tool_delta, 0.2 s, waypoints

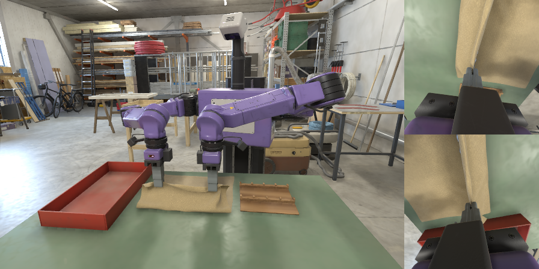R -147 335 667, 0 100 -1, -15 -1 -99, 3. L 26 337 635, 0 100 0, 14 0 99, 3. Base. Camera 404, -1 26 97, 100 2 0

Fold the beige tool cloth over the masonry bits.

R500488517501500500503 L500511515499500500502 B500500500
